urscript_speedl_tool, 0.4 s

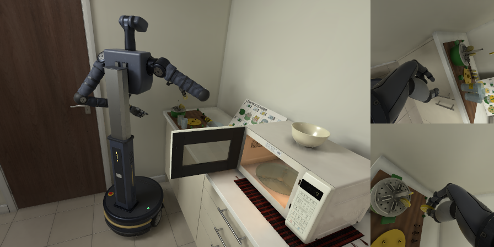R 25 484 1663, 40 91 7, -6 -5 100, 2, tips 15 38 124, 24 55 126, 7 56 125, -10 43 56, -22 42 51. L -300 640 1563, 91 19 -37, -22 -53 -82, 10, tips 15 -30 124, 15 -64 125, 6 -44 74, -10 -40 66, -22 -39 59. Base. Camera 701, 3 41 91, 100 -6 0

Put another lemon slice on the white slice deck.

speedl(in_tool([0.188, 0.065, -0.048, 0.18, -0.40, 0.24]), a=5) # right
rq_move(255) # right
set_thumb([0.000, 0.000, 0.000]) # right
set_index([0.000, 0.000, 0.000]) # right
set_middle([0.000, 0.000, 0.000]) # right
set_ring([0.000, 0.000, 0.000]) # right
set_little([0.000, 0.000, 0.000]) # right
speedl(in_tool([0.000, 0.000, 0.000, 0.00, 0.00, 0.00]), a=5) # left
rq_move(230) # left
set_thumb([0.000, 0.000, 0.000]) # left
set_index([0.000, 0.000, 0.000]) # left
set_middle([0.000, 0.000, 0.000]) # left
set_ring([0.000, 0.000, 0.000]) # left
set_little([0.000, 0.000, 0.000]) # left
set_base([0.000, 0.000, 0.000])
